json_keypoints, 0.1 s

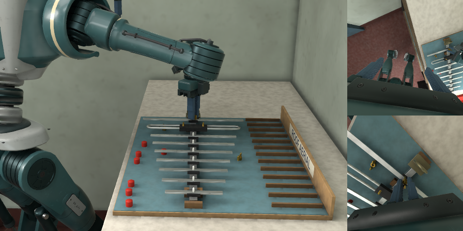R 405 -327 56, 0 0 -100, 100 -3 0, 13. L 352 -10 337, 0 0 -100, 0 -100 0, 110. Base. Camera -775 -1076 564, 77 54 -34, 57 -82 0
{"right": {"points": [405.4, -327.1, 175.6, 388.2, -326.4, 55.7, 421.4, -327.3, 55.6]}, "left": {"points": [352.2, -9.7, 456.6, 352.1, -74.8, 336.6, 352.1, 55.2, 336.5]}, "base": [0.0, 0.0, 0.000]}

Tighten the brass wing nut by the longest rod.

{"right": {"points": [405.6, -327.3, 175.9, 394.9, -326.7, 56.0, 415.1, -327.4, 55.9]}, "left": {"points": [352.2, -9.8, 456.6, 352.1, -74.9, 336.6, 352.1, 55.1, 336.5]}}
